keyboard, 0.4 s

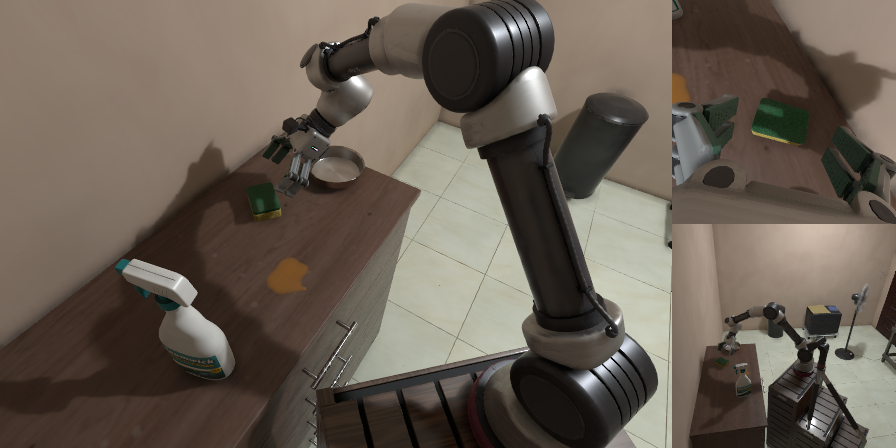R -119 567 657, -64 73 -23, -34 -1 94, 110. Camera 659, 2 74 67, 100 -3 0

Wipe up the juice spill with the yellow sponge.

> a7 f10 s2 x1
